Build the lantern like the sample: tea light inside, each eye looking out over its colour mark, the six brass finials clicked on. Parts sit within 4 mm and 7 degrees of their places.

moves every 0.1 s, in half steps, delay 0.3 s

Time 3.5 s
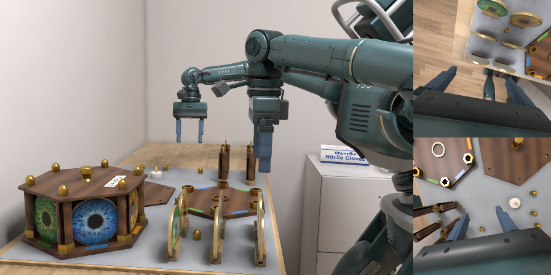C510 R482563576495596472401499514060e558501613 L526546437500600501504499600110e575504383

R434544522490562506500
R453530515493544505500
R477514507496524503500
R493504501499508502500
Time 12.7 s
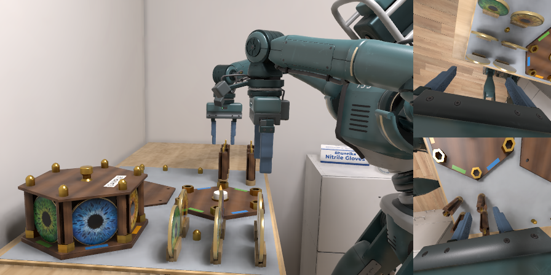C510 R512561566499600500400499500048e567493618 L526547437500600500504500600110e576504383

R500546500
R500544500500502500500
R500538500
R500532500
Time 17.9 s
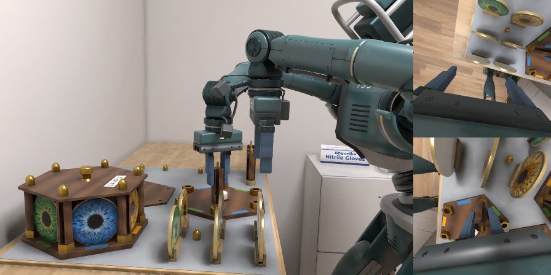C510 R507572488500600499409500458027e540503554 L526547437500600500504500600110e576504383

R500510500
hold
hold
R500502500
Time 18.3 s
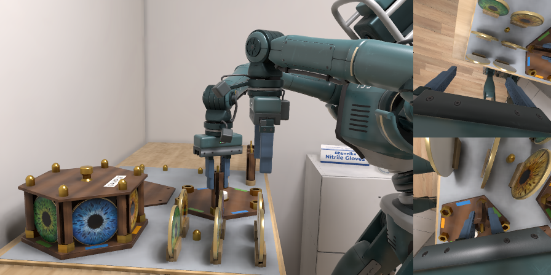C510 R507574488500600500409500458027e540504554 L526547437500600500504500600110e576504383

hold
R500502500500500500510
R500502500500500500509e502496501
Re502496501
R500500500
R500490500
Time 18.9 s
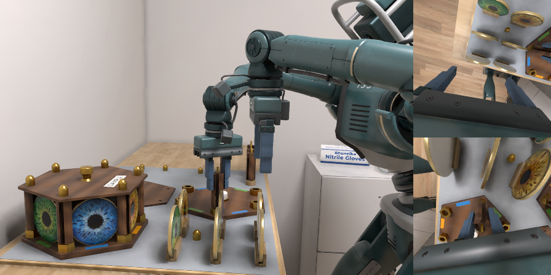C510 R507575488500600500409500458036e540503554 L526547437500600500504500600110e576504383

R500472500
R500450500
R500434500
R505434513500498500512
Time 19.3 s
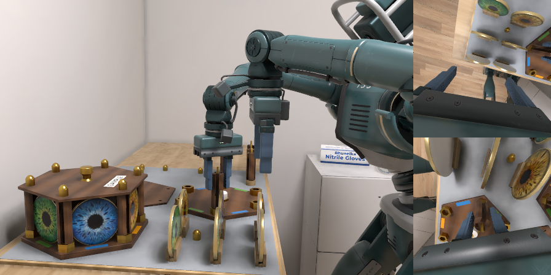C510 R507572488500600500409500458036e540502554 L526547437500600500504500600110e576504383

R514446536
R524466565500496500500e510462571
R533486589500494500500e514468595
R539498603500492500500e519478609
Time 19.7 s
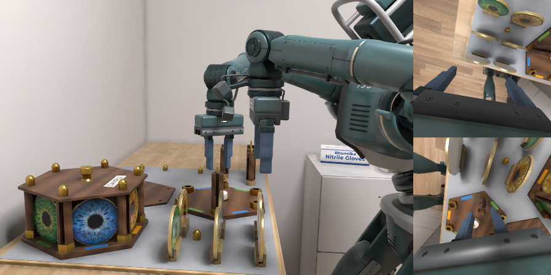C510 R508559491500600500409500458046e542495559 L526547437500600500504500600110e576504383

R542502607500492500500e525486610
R542502607501492498500e531490606
R541502604501492498500e537496602
R540502606501492498500e546500602
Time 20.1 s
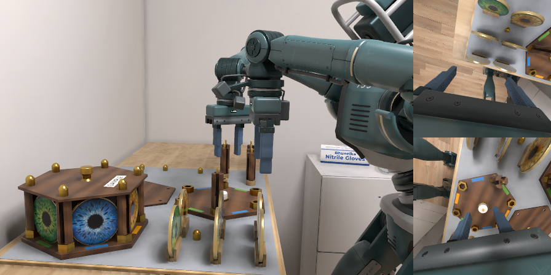C510 R516557512499600499412499453048e546490581 L526547437500600500504500600110e576504383

R542502607501492498500e554506601
R541502604501492498500e559510595
R540502606500492500500e568516595
R540502606500492500500e573522588
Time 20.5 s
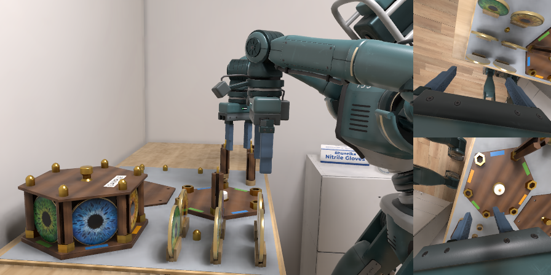C510 R524557534499600499415499448048e555490603 L526547437500600500504500600110e576504383

R539502603501492498500
R531508584503492499500
R521518554
R509520527
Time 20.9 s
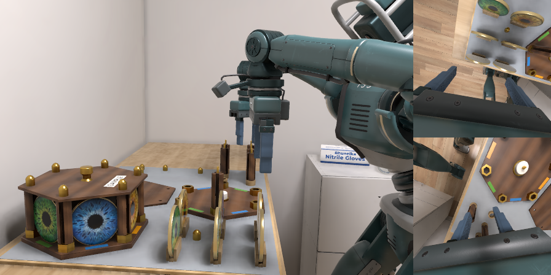C510 R533558557499600498418498443048e571494622 L526546437500600500504500600110e576504383

hold
hold
R500500500
hold
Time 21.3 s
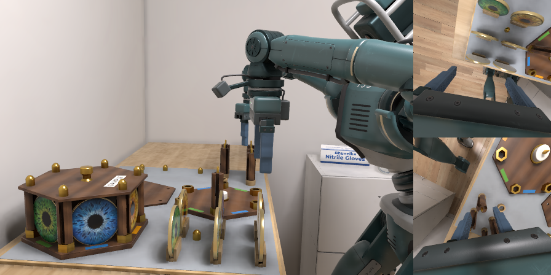C510 R535561564499600499419499441048e576498628 L526547437500600500504500600110e576504383

hold
R500512500498502499500
R503526499498504499500
R503538499500504500500
R500544500500504500500
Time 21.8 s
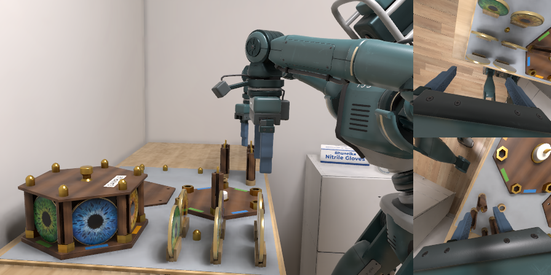C510 R535562564500600499419499442048e576499628 L526547437500600500504500600110e576504383

R500546500
R500544500e494508499
R500538500
R500528500
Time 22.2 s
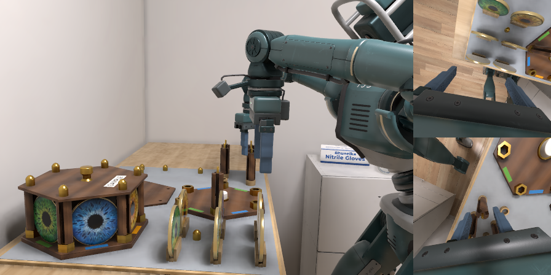C510 R535569564500600499417500444048e575501628 L526547437500600500504500600110e576504383

R500518500
R500506500
hold
R500498500500500500460
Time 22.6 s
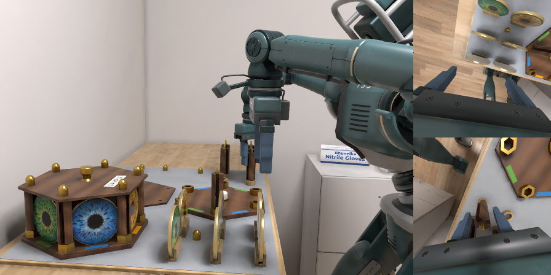C510 R536577564500600499417499444048e573503627 L526547437500600500504500600110e576504383

R500500500500500500460
R500500500500500500460
R500500500500500500467
hold
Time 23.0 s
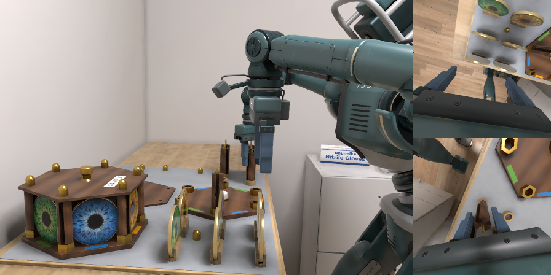C510 R536577564500600499417499444033e573503627 L526547437500600500504500600110e576504383

hold
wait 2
R500482500
R497464496
R482456478500502500500
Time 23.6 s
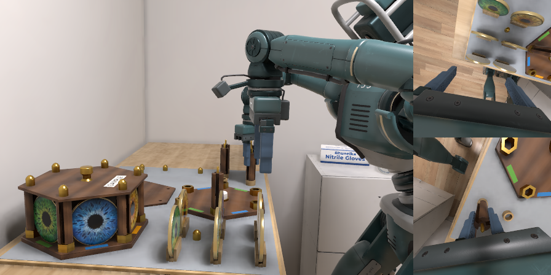C510 R536577564500600499417499444027e573503627 L526547437500600500504500600110e576504383

R461460457500504500500
R442474437500506500500
R433486423500506500500e427476425
R427492416500506500500e426480414
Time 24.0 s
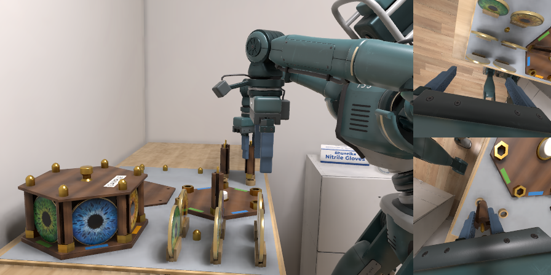C510 R532569560500600499416499445027e570500624 L526547437500600500504500600110e576504383

R425492415500506500500
R423492414499508502500
R425494415499508502500
R424494417499506502500
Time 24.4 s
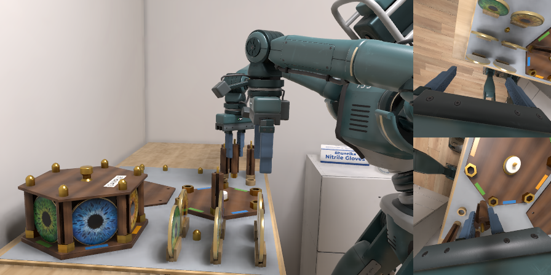C510 R519567545501600500414500448027e558496611 L526547437500600500504500600110e576504383

R424492417499506502500
R423492416499506502500
R424494417501506503500
R427496421501506503500
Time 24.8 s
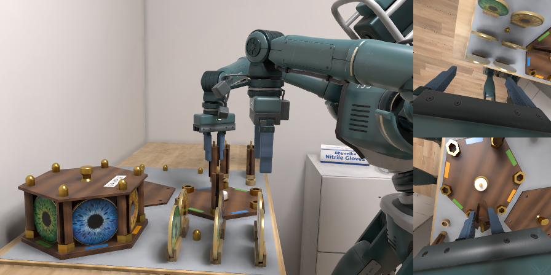C510 R503565526501600499412500453027e546497591 L526547437500600500504500600110e576504383

R434500429499506502500
R457516455500504500500
R480530482
R492522498
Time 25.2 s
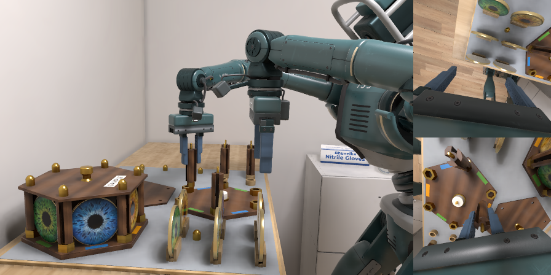C510 R488564509500600499410500457027e539502567 L526547437500600500504500600110e576504383

R497508501
hold
hold
hold
